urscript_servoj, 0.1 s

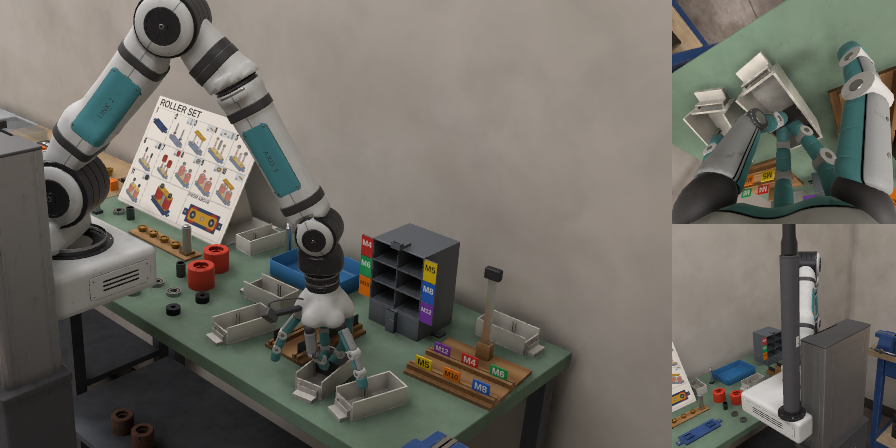R joints 57 28 121 4 27 -72, 319 -384 44, 7 -5 -100, 98 19 6, 0, tips 0 -7 145, 90 -29 145, 6 7 147, -6 6 147, -90 -29 145. Torso joints 710. Base. Camera -656 -1261 852, 69 61 -38, 68 -73 4
servoj([0.9948, 0.4868, 2.1113, 0.0757, 0.4632, -1.2535])
rq_move(255)
set_thumb([0.000, -0.007, 0.145])
set_index([0.090, -0.029, 0.145])
set_middle([0.006, 0.007, 0.147])
set_ring([-0.006, 0.006, 0.147])
set_little([-0.090, -0.029, 0.145])
set_torso([0.710])
set_base([0.000, 0.000, 0.0000])

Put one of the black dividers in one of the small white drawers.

servoj([0.9925, 0.5027, 2.1127, 0.0681, 0.4419, -1.2450])
set_thumb([0.000, 0.006, 0.138])
set_middle([-0.004, -0.005, 0.137])
set_ring([0.004, -0.005, 0.137])
